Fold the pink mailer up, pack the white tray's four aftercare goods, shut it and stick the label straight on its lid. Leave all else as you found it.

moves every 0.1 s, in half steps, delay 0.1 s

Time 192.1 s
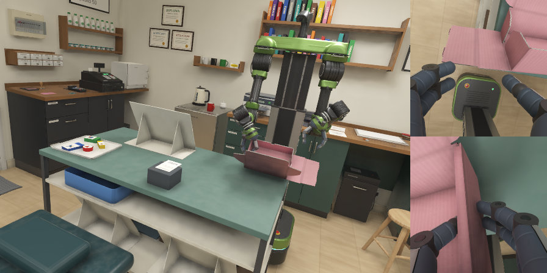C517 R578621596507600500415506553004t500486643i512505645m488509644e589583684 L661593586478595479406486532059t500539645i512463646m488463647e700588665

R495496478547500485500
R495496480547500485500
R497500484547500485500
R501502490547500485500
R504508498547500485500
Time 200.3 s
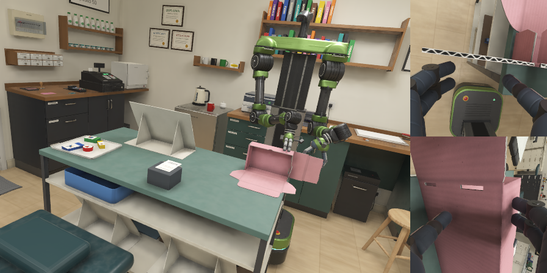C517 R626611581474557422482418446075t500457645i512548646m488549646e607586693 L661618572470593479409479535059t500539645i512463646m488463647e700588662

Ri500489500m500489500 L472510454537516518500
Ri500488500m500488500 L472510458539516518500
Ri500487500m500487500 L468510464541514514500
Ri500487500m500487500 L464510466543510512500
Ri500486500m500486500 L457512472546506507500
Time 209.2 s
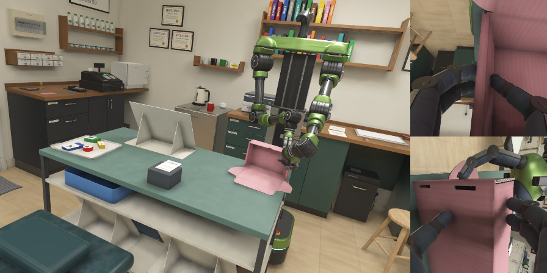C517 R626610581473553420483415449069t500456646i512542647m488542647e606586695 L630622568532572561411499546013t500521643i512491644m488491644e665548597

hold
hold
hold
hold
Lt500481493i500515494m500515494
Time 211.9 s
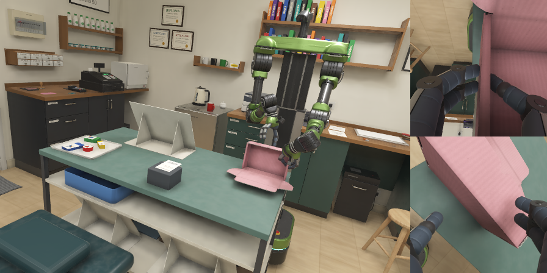C517 R604599599484580442419456461092t500445646i512554647m488554647e599587701 L629620566523584548410500543004t500516643i512495644m488495644e671563609

R461484526508530462500 L501484510459500520500i500510496m500509497
R459484524508532462500 L502488506457500520500t500487495
R459484522510532464500 L498490504457498520500t500485494i500513494m500511495
R459482518512532465500 L498494504455496520500t500482492i500514493m500513494
R457482512512532467500 L496496504455494520500t500480491i500516492m500515493
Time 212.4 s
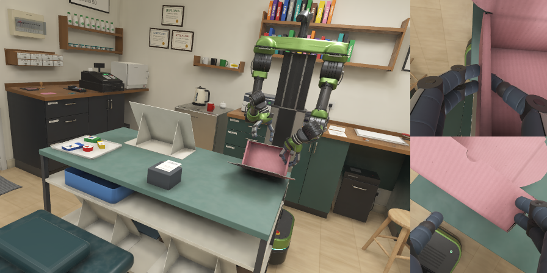C517 R596596604495586449404482479092t500445646i512554647m488554647e598587702 L628618567510597522409500542004t500516644i512495645m488495645e678575624

R460486502512534469500 L494504504455494520500
R462492490512538471500 L492508504457496520500t500479490
R469498480510540472500 L490514503457496520500
R471504472509542476500 L490514501455496520500
R476508467507544478500 L492516502455494520500
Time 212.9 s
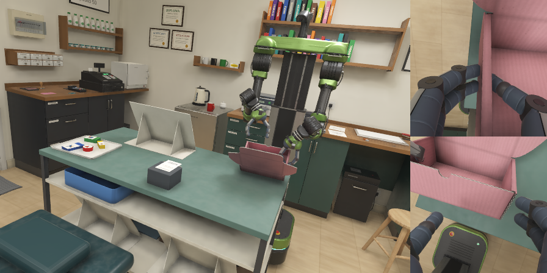C517 R588594604503590457400505503092t500445646i512554647m488554647e595587699 L627619566496600491408500539004t500516644i512495645m488495645e685583639

R478510461507544480500 L492516502455494518500
R480512459507544480500 L490520499457494518500
R480514455507544480500 L490522497459496516500
R483516453507544480500 L488524495459496516500
R489520451505544482500 L488526495461496514500
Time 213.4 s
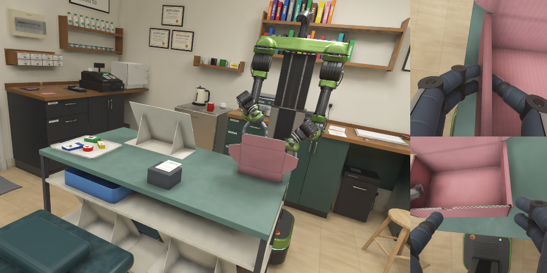C517 R583596596504592461408518534092t500445646i512554647m488554647e593586695 L624623565485591461406500535004t500516644i512495645m488495645e693587654

R507526448505538484500 L488528495461496514500
R529534444503532486500 L490530495463496514500
R550544435501528488500 L490532495465496512500
R564552429499526488500 L490532495469496510500
R572558424499526490500 L494524498478498507500
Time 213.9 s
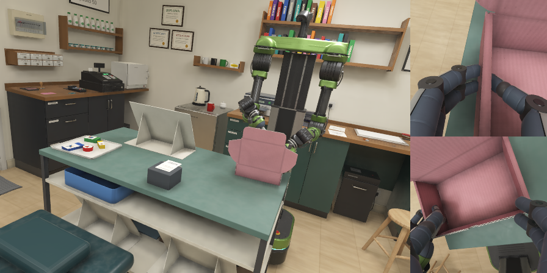C517 R585602584505593464423527558092t500445646i512554647m488554647e593586691 L621628563479576438405500533004t500516643i512495645m488495645e698588663

R576558424499526488500 L496512500488498505500
R578558422499526488500
R574556428499524488500 Lt500485494i500512494m500512495
R553540449 Lt500487495i500510495m500510495
R529522474
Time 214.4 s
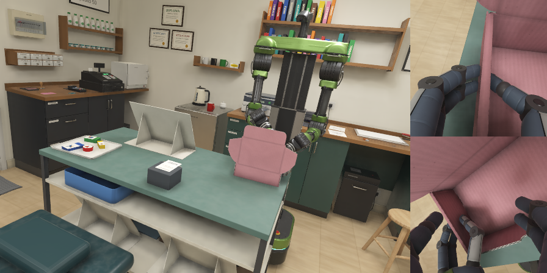C517 R600614568506593463437532571092t500445646i512554647m488554647e596584685 L620631562477569431405500531004t500516643i512495645m488495645e700588666

R510506493498504500500
hold
hold
hold
R508520492500492500500
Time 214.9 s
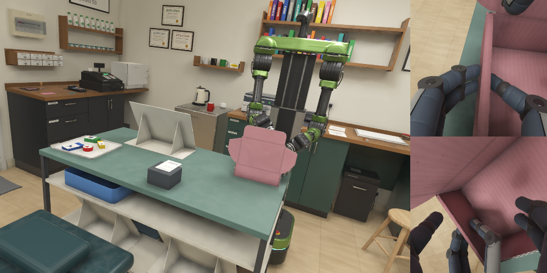C517 R604617564506593463441533573092t500445646i512554647m488554647e597584684 L620631562477569431405500531004t500516644i512495645m488495645e700588666

R515538485500484500500
R515550485500484500500
R508546492
R504542498500494500500
R500536502
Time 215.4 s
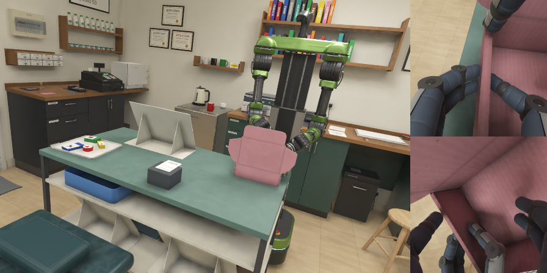C517 R606624562509593463436533569092t500445646i512554647m488554647e597583681 L620631562477569431405500531004t500516644i512495645m488495645e700588666

R500526502
R500522504 Lt500485494i500512494m500512495
Rt500504501 Lt500483493i500514493m500514494
R502518502504500502500t500505501 Lt500481491i500516492m500516492
Rt500506501 Lt500480490i500517491m500517491
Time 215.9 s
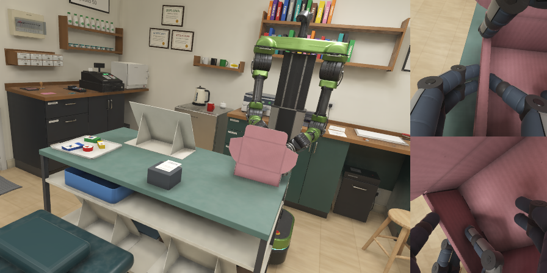C517 R606627562511592461435536567096t500441645i512554647m488554647e597583681 L620631562477569431405500531004t500516644i512495645m488495645e700588665

Rt500507502
R500516504
Rt500508502 Lt500490496i500509496m500509496
Lt500500501i500501500m500501500
Rt500509502 Lt500501500i500499500m500499500
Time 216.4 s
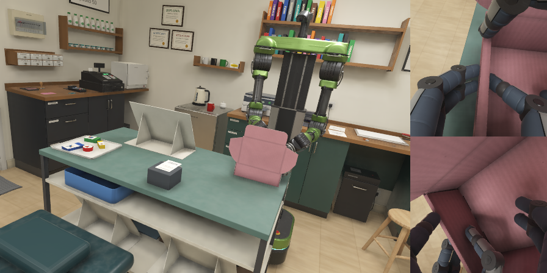C517 R606627562511591460435537567095t500442645i512554647m488554647e597583681 L620631562477569431405500531004t500516644i512495645m488494645e700588665

Lt500502500i500497500m500497500
Rt500509502 Lt500503499i500496499m500497499
Lt500507500i500489500m500489500
Rt500510502 Lt500507501i500488501m500488501
Lt500504501m500490501
